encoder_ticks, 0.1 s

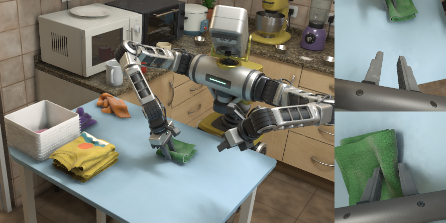R joints 110 17 -123 94 -45 61 -44, 380 -17 20, -31 22 -92, 94 18 -28, 29. L joints 115 58 -107 83 -37 91 -81, 439 237 189, -20 -61 -77, -95 31 0, 26. Torso joints 392. Base. Camera 1507 774 906, -72 -52 -46, -61 79 6
3303,2245,650,3122,1533,2744,1553,29,3360,2703,826,2993,1621,3079,1122,26,392,0,0,2048

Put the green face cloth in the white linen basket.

3299,2244,650,3122,1537,2749,1553,26,3361,2702,827,2992,1622,3079,1122,26,392,0,0,2048
